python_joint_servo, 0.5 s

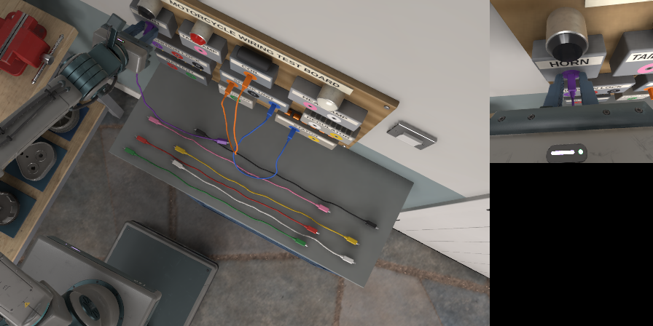R joints -64 33 -68 98 53 21 -25, 702 135 355, 79 -2 -62, -2 -100 1, 23. Torso joints 615. Base. Camera 398 -256 1335, 14 7 -99, 45 -89 0
arm.servo_j([-1.123, 0.581, -1.180, 1.706, 0.922, 0.366, -0.442])
arm.gripper.move(0.023)
torso.move(0.615)
base.move(0.000, 0.000, 0.000)

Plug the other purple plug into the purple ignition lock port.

arm.servo_j([-1.158, 0.567, -1.205, 1.727, 0.907, 0.364, -0.432])
base.move(0.000, 0.000, 0.001)
